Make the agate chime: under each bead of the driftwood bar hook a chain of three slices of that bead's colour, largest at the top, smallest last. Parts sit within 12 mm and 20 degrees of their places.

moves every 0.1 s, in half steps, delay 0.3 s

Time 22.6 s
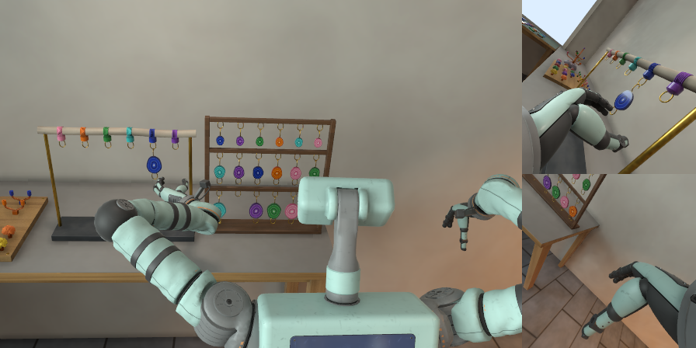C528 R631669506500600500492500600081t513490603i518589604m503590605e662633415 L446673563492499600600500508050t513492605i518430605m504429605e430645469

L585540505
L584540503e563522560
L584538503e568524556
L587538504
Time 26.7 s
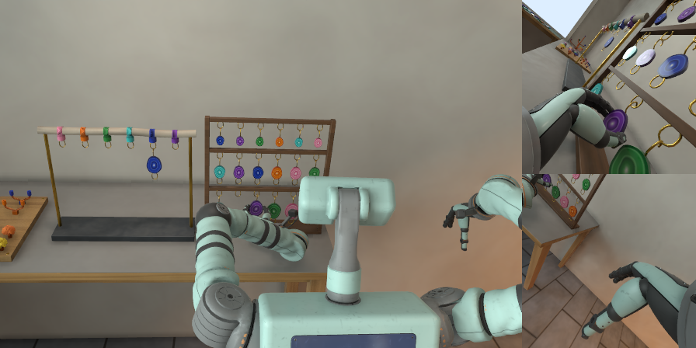C528 R631669506500600500492500600081t513490603i518589604m503590605e662632414 L506700577492500600600500508038t512486605i518436605m504435605e478667506

L493492472
L487488473
L470478475
L453466476
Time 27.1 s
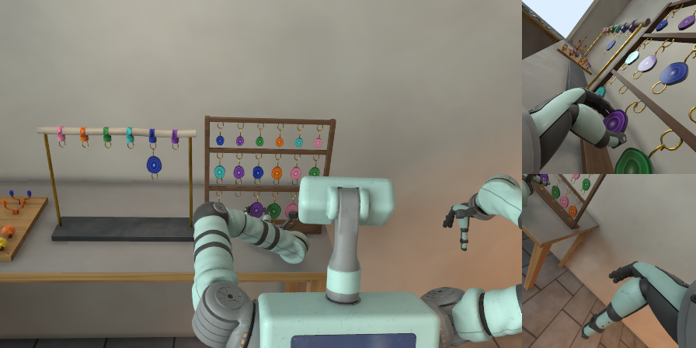C528 R631669506500600500492500600081t513490603i518589604m503590605e662632415 L506700573492500600600500508038t512486605i518436605m504435605e476666506

L432454480
L416444483
L409440487
L408440490e431456451
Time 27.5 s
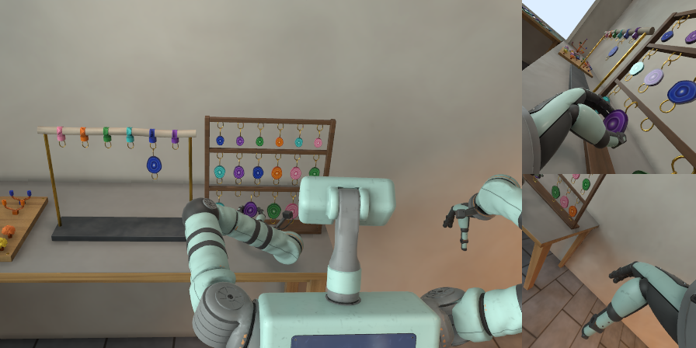C528 R631669506500600500492500600081t513490603i518589604m503590605e662632415 L500696568493500600600500507038t512486605i518437605m504435605e469662504

L411440490
L411438490
L409438491
L410440493t502486498
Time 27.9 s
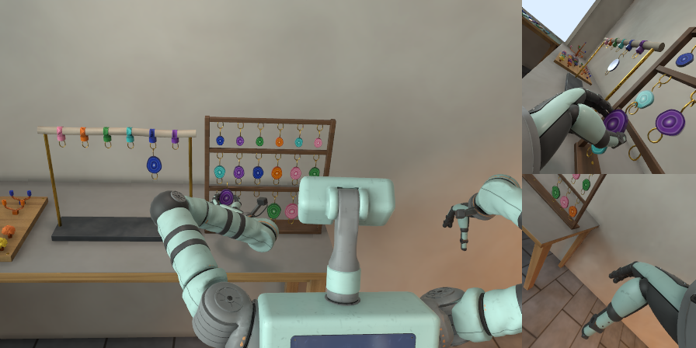C528 R631669506500600500492500600081t513490603i518589604m503590605e662633415 L480683565493500600600500507038t512486605i518437605m504435605e451652494

L416444497
L427450500
L440460505
L453468510
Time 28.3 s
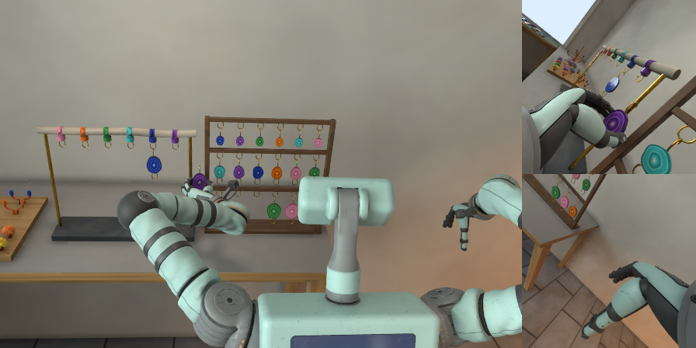C528 R631669506500600500492500600081t513490603i518589604m503590605e662633415 L460670564493500600600500507038t513486605i518437605m504435605e437645479

L470478512
L485488514
hold
L500496500
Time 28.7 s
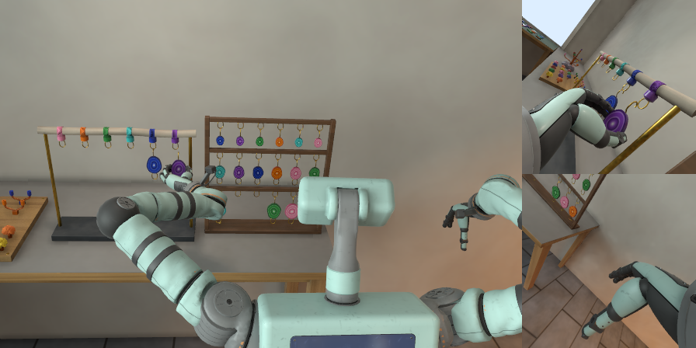C528 R631669506500600500492500600081t513490603i518589604m503590605e662633415 L447662566492500600600500508038t513486605i518436605m504435605e430644470

hold
hold
hold
hold
hold
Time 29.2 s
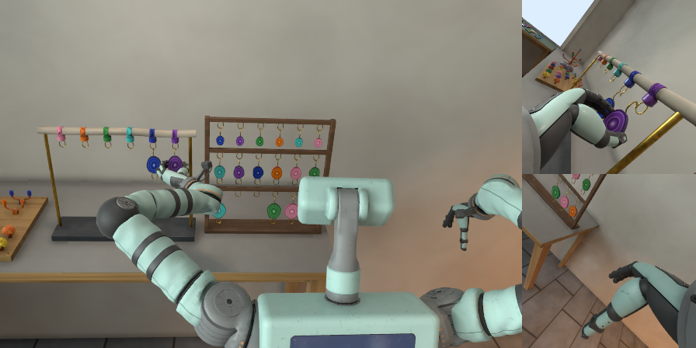C528 R631669506500600500492500600081t513490603i518589604m503590605e662633415 L445661568492500600600500508038t513486605i518436605m504435605e431644470

L502498499
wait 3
L498496505
L495496512501502502500e510496511
L495498516
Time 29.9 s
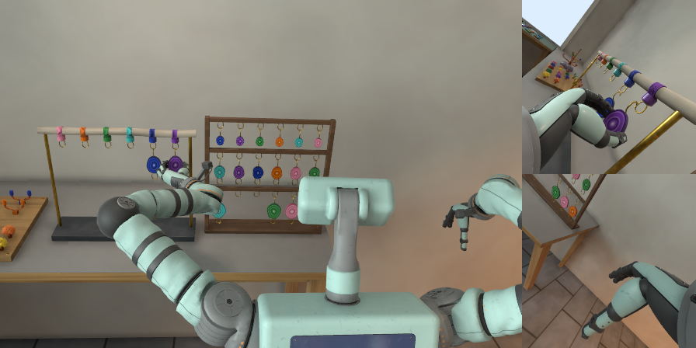C528 R631669506500600500492500600081t513490603i518589604m503590605e662633415 L445661568492500600600500508038t513486605i518436605m504435605e431644470

L498496514
L499498512
L499502507
L499506503
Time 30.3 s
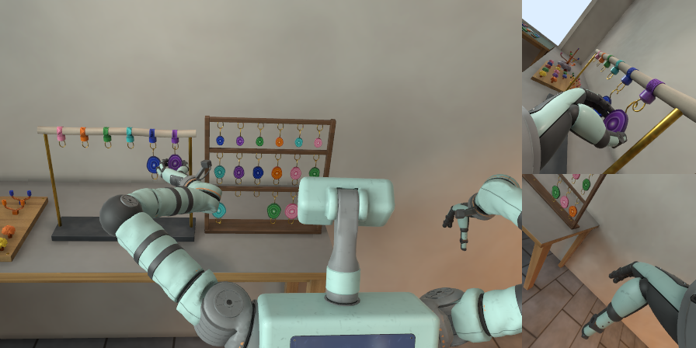C528 R631669506500600500492500600081t513490603i518589604m503590605e662633415 L444661572493500600600501507038t513486605i518436605m504435605e432644471

L500510500
L499510498
L499504498
L501500497
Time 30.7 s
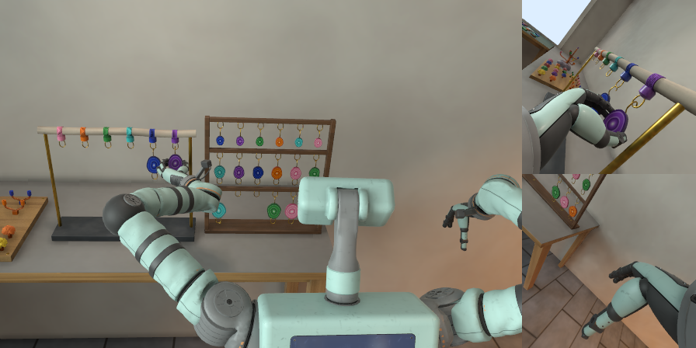C528 R631669506500600500492500600081t513490603i518589604m503590605e662633415 L444662573493500600600500507038t513486605i518436605m504435605e433644473

hold
hold
hold
Lt500493499i499505499m500503499
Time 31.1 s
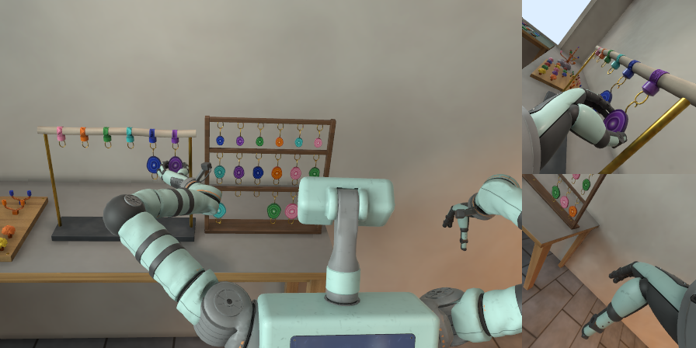C528 R631669506500600500492500600081t513490603i518589604m503590605e662633415 L444664573493500600600501507038t513486605i518436605m504435605e433645474

Lt499500500i500501500m500501500
Lt500501500i500499500m500499500
Lt500501500i500498500m500498500
Lt500501500i500497500m500497500
Lt500502500i500497500m500497500
Lt500504500i500495500m500496500
Lt500503500
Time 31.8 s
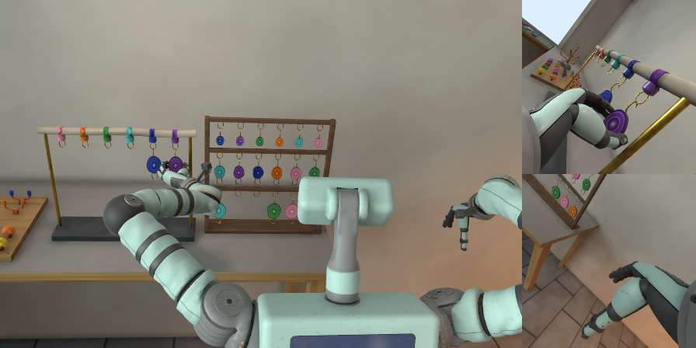C528 R631669506500600500492500600081t513490603i518589604m503590605e662633415 L444664573493500600600501507042t513489605i518435605m504434605e433645474

hold
hold
L500496496
L499496494
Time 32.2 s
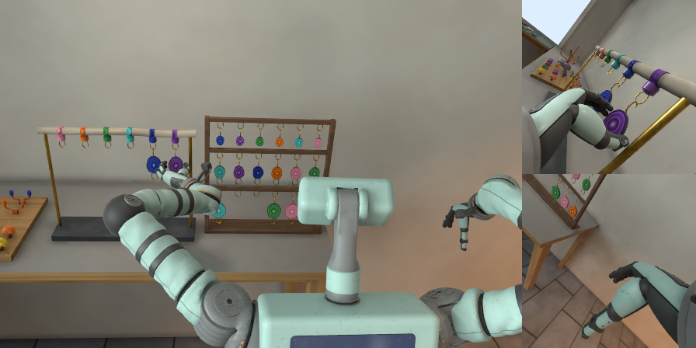C528 R631669506500600500492500600081t513490603i518589604m503590605e662633415 L444664573493500600600501507049t513492605i518430605m504430605e433645474

L500496491
L501496488
L501496484
L501498479
